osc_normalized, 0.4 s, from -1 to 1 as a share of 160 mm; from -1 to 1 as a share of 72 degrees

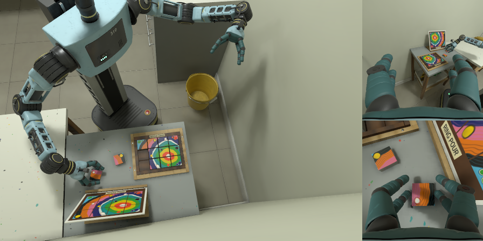R 378 -430 809, 53 31 -78, 51 -86 0, 50, tips 19 -33 131, 19 33 131, -19 33 131, -19 -34 131. L 521 314 1130, 30 -93 -23, -94 -33 9, 112, tips 19 66 131, 19 -66 131, -19 -66 131, -19 66 131. Base. Camera 733 -339 1939, -19 32 -93, 77 64 6

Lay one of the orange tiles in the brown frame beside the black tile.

[0.001, 0.003, -0.018, 0.000, 0.000, 0.000, 0.89, 0.000, 0.087, -0.026, 0.000, -0.125, -0.046, 0.000, -0.132, -0.051, 0.000, 0.131, -0.051, 0.000, 0.002, 0.000, 0.000, 0.000, 0.000, -1.00, 0.000, 0.000, 0.000, 0.000, 0.000, 0.000, 0.000, 0.000, 0.000, 0.000, 0.000, 0.000, 0.000, 0.000, 0.000]
